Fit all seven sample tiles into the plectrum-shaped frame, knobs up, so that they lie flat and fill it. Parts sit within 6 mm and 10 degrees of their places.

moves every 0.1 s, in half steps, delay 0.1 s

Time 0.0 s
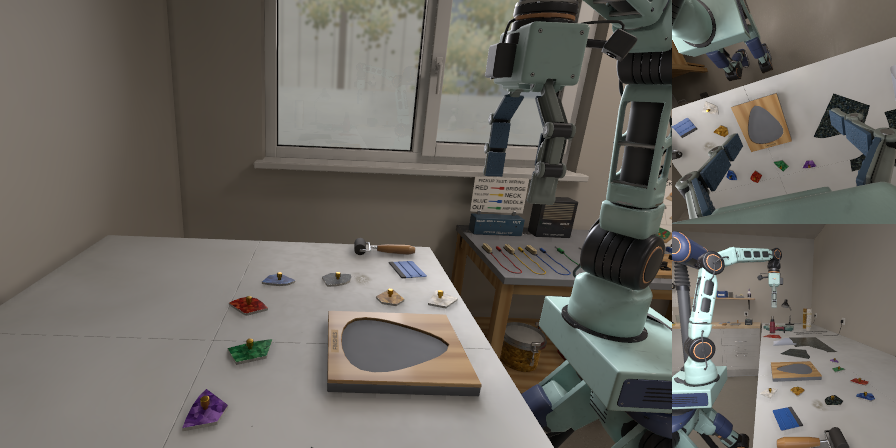C518 R558529373500600501498501400138e627483421

hold
B504503501
B515509503
B529518505
B539525507
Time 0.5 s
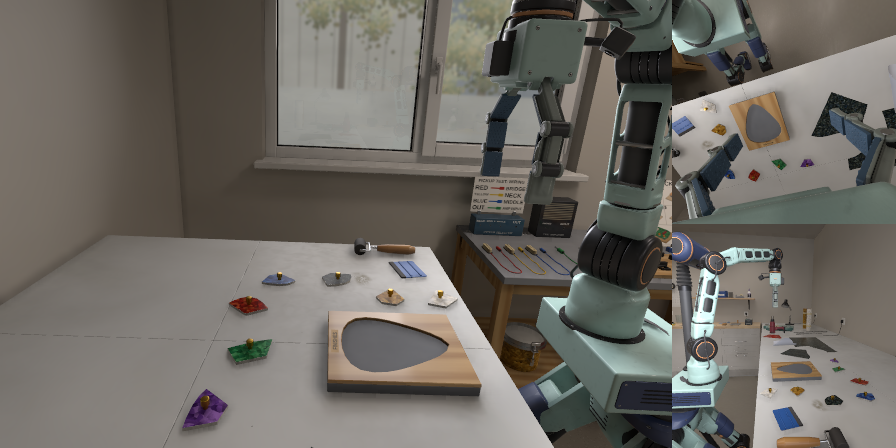C518 R555529370499600501499501400138e625483419

B542527508
B540525508
B532520507
B519512504
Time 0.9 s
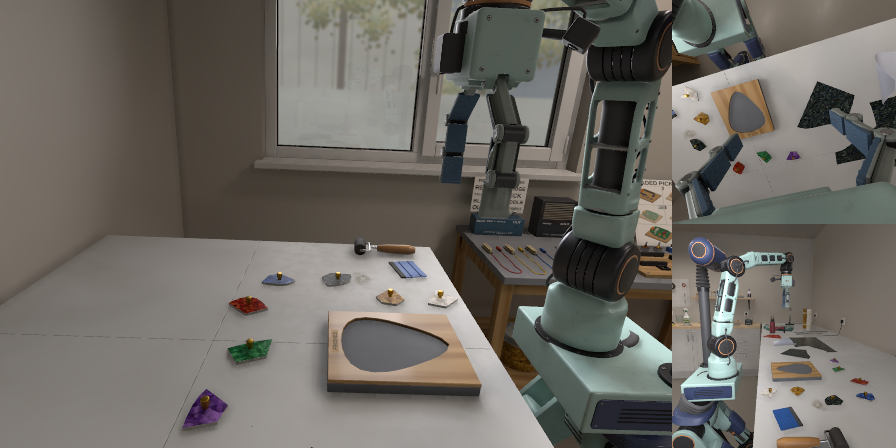C518 R537529356500600501501501400138e607483408

hold
hold
hold
hold
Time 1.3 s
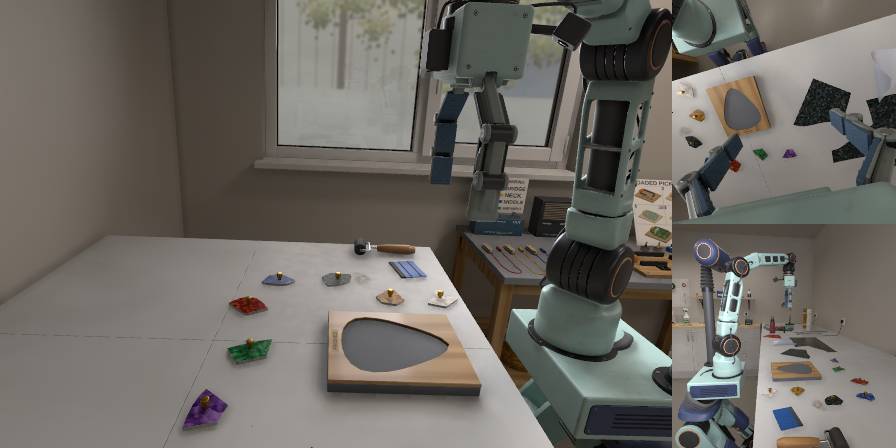C518 R535529354500600501502501400138e603483404

hold
hold
R497502507500502500460
R491504520500504500460
R479508546500506500460
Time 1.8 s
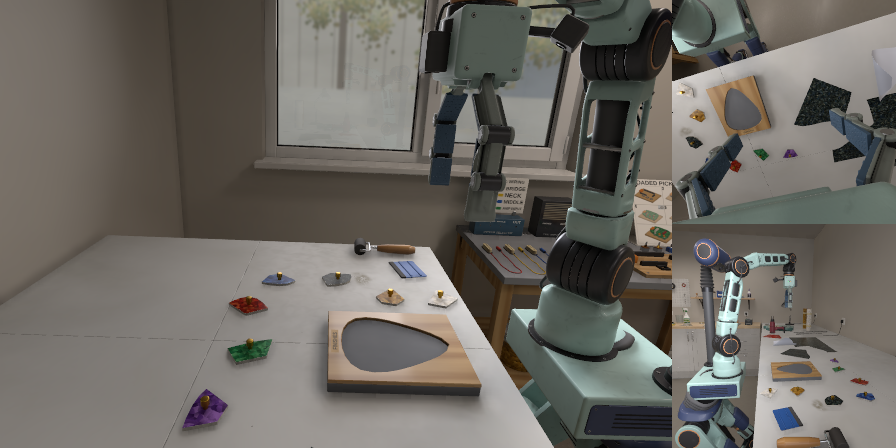C518 R535529355500600501501501400136e603483405

R467514572500510500460
R456520596500516500460
R450522607500518500460
R448524611500518500460
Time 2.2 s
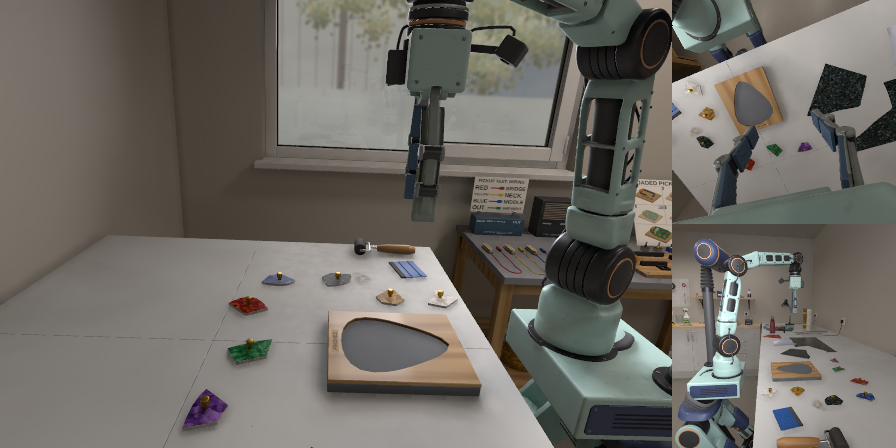C518 R527533373500600501491501400085e604482408

R449524613500518502465
R449524613500518502500
R448522611502518502500
R445524614502518500500
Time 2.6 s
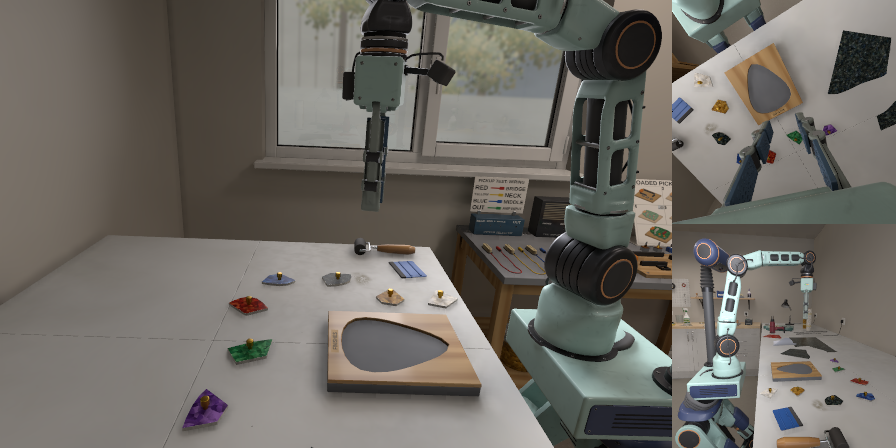C518 R515538397500600500478500403042e602482411

R447524613502518500500
R448524611500518502500
R449522613500518502500
R447524615502520502500
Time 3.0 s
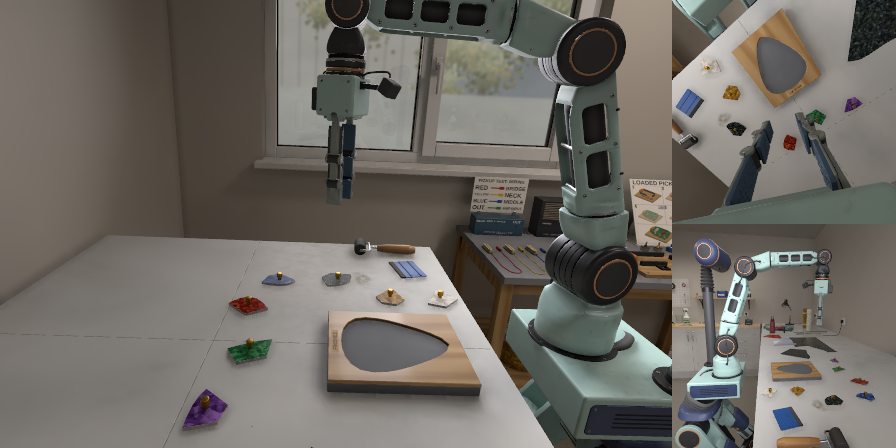C518 R504543422501600499464500407042e591485412

R446524611502518502500
R450524611500518502500
R452524609500518502500
R458520594502514502500
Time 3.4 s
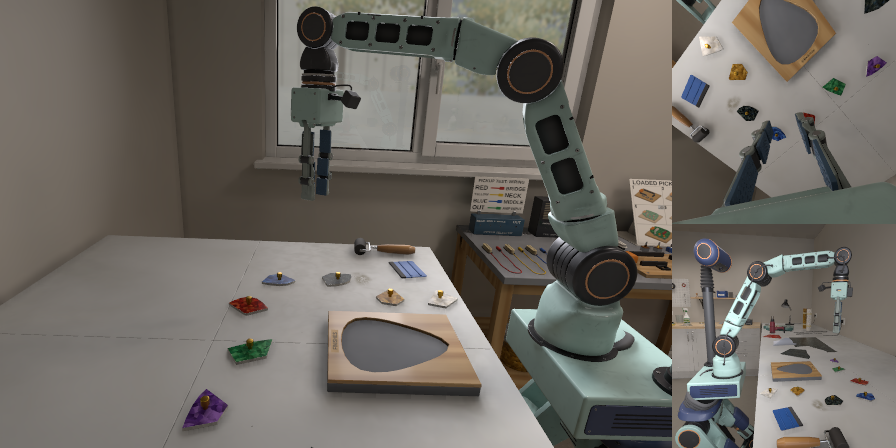C518 R492548448501600499451500413042e576491418

R466514570502510502500
R480508542502508502500
R491504518
R498500502
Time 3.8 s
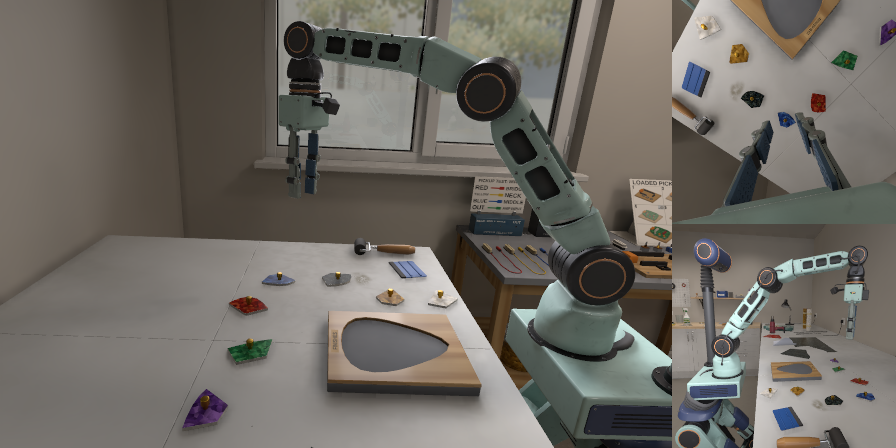C518 R486551461500600500445500416042e565498425

hold
R498500500500500500500
hold
hold
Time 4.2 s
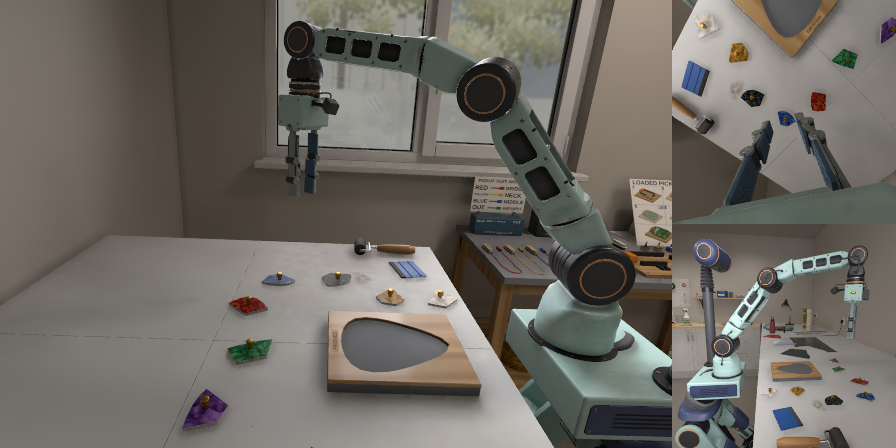C518 R486551461500600500445500416042e564499425

hold
R504508501500494500500
R509518507500486500500
R521542517500470500500
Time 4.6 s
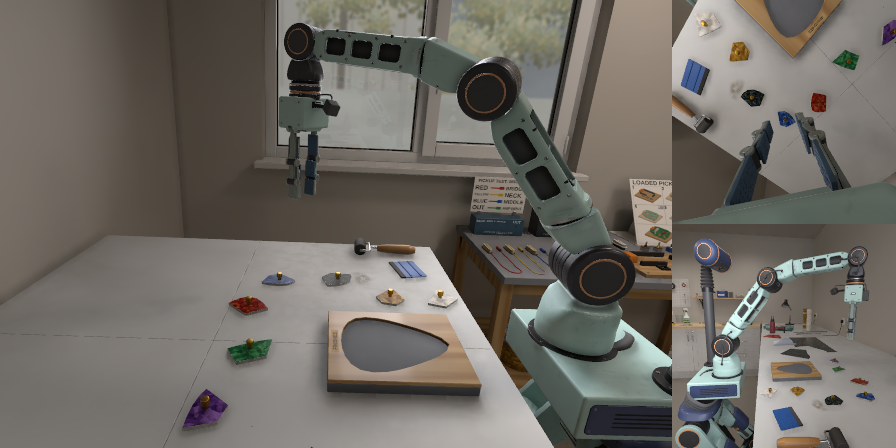C518 R486553461500600500448500415042e565498425

R535566529500450502500
R544588536500434502500
R549598541502426500500
R551606543502420500500
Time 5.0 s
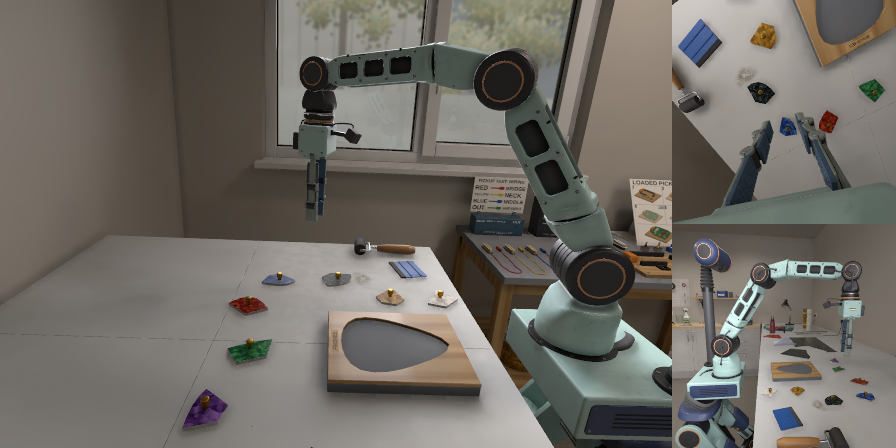C518 R494569468500600500486500401042e571494426

R551602543500422502500
R548590537500430502500
R537574529502442500500
R523548519502462500500
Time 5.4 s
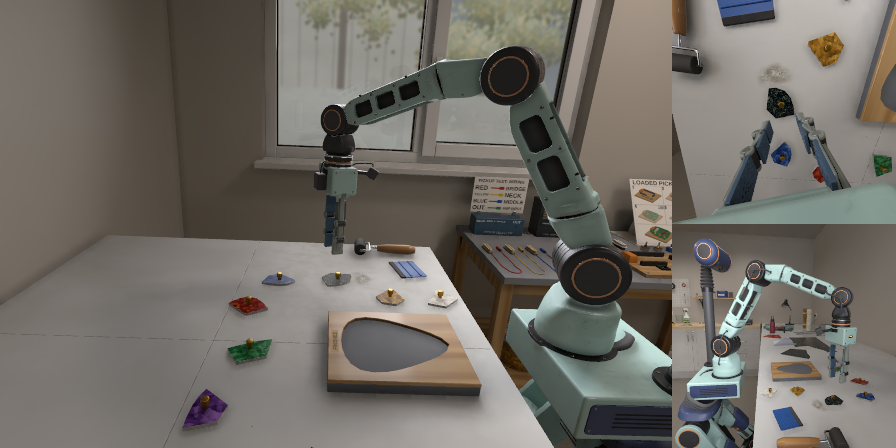C518 R505590476500600499541500409042e575493431

R512522510500484500500
R505506503500494500500
hold
hold
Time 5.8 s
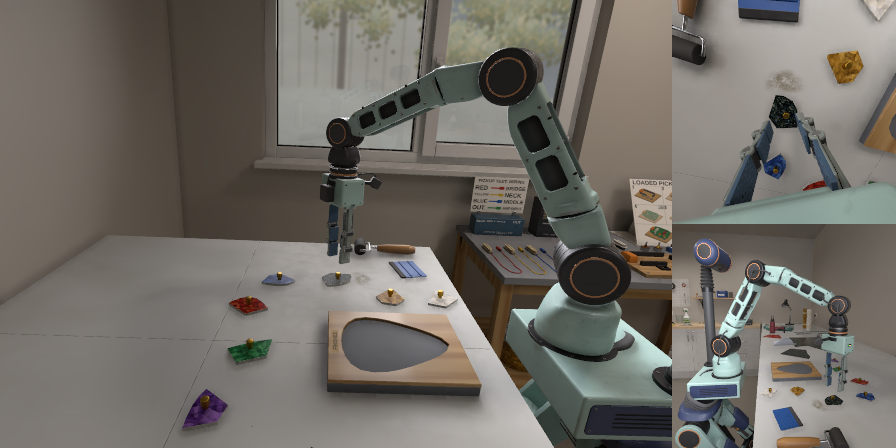C518 R507595478500600499553500415042e576493433

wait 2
R500504498
R500510498
R499526496
R501538494
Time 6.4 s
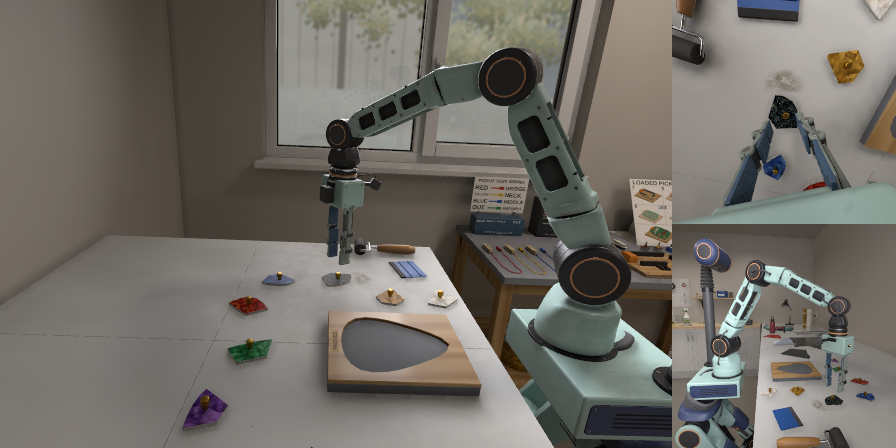C518 R507596478500600500552500415042e575493433

R499544496
R500544498
R500530500
R500514500500500500460
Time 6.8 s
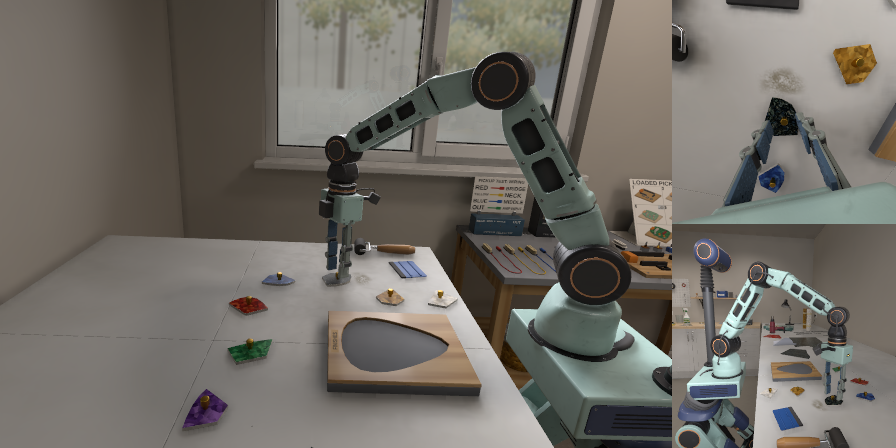C518 R507605477500600500552500415042e572495434

R502508500500500500460
R500506500500500500460
R500502500500500500466
hold
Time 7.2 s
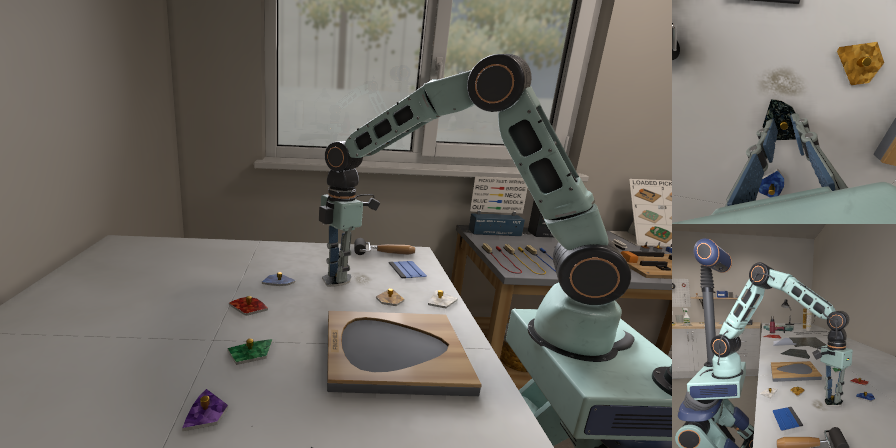C518 R508607477500600500552499415021e572496434

hold
hold
hold
hold
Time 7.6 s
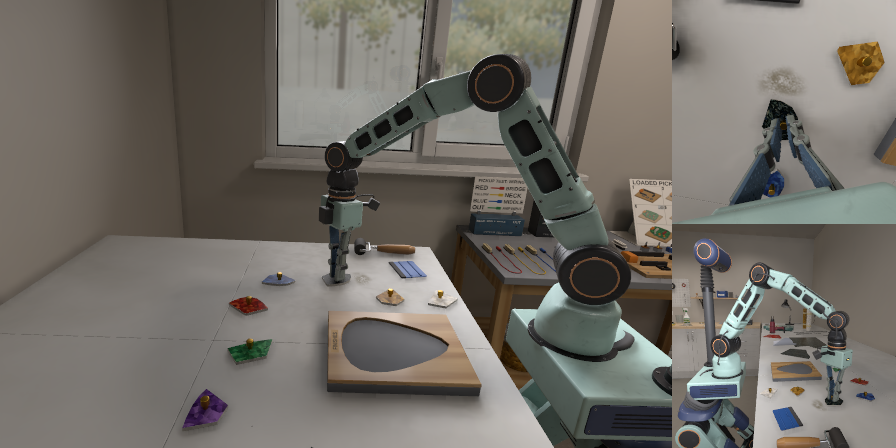C518 R507607477500600500552499415011e572496434

R500494500
R500484500
R499462496500502500500
R502442488500506500500
